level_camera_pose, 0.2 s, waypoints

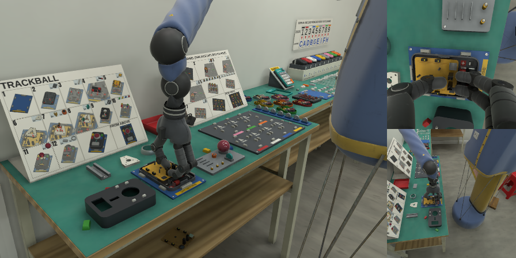R -53 461 797, -5 100 6, 72 8 -69, 16, tips 0 -21 158, 15 17 160, -15 17 159. Camera 483, 1 38 92, 100 -3 0
R487615449495600506572508431016t500500500i500500500m500500500

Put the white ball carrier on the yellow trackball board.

R487615449495600506572508431017i500502500m500502500
